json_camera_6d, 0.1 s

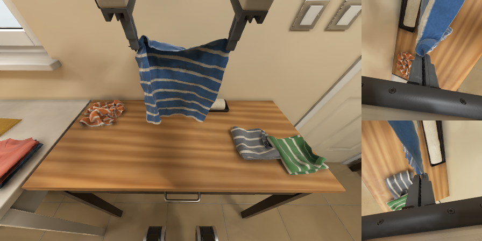R 132 -200 333, -1 46 89, 2 -89 46, 2. L -120 -201 330, 0 46 89, 4 89 -46, 2. Base. Head 0 46. Camera 1260, 0 -70 -72
{"right": {"position": [0.132, -0.200, 0.333], "rotation": [-1.000, -0.020, -0.005, 0.015, -0.889, 0.458], "gripper": 0.002}, "left": {"position": [-0.120, -0.201, 0.330], "rotation": [0.999, -0.038, 0.017, 0.042, 0.886, -0.463], "gripper": 0.002}, "base": [0.000, 0.000, 0.000], "head": [0.000, 0.799]}

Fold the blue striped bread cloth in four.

{"right": {"position": [0.135, -0.201, 0.330], "rotation": [-1.000, -0.001, 0.012, 0.007, -0.893, 0.450], "gripper": 0.002}, "left": {"position": [-0.119, -0.201, 0.334], "rotation": [1.000, -0.007, -0.001, 0.006, 0.886, -0.463], "gripper": 0.002}, "base": [0.000, 0.000, 0.000], "head": [-0.001, 0.799]}
